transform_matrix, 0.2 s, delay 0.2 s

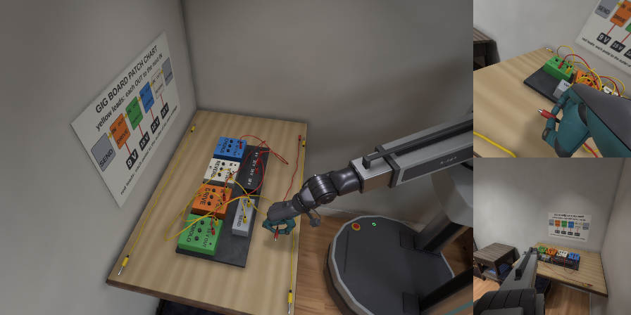R 587 359 66, -4 20 -98, 99 17 -1, 0, tips 18 37 104, 19 58 104, 7 33 70, -8 29 64, -17 31 57. Base. Camera 548 820 902, 25 -64 -72, -94 -35 -1
matrix: -0.167 0.985 -0.041 0.587 0.965 0.172 0.200 0.359 0.204 -0.006 -0.979 0.066; gripper: 0.000; thumb: 0.018 0.037 0.104; index: 0.019 0.058 0.104; middle: 0.007 0.033 0.070; ring: -0.008 0.029 0.064; little: -0.017 0.031 0.057
base: 0.000 0.000 0.000

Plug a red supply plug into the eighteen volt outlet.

matrix: -0.187 0.982 -0.028 0.595 0.969 0.189 0.158 0.353 0.161 0.002 -0.987 0.092; thumb: 0.019 0.041 0.101; index: 0.020 0.053 0.101; ring: -0.008 0.029 0.063; little: -0.016 0.031 0.058
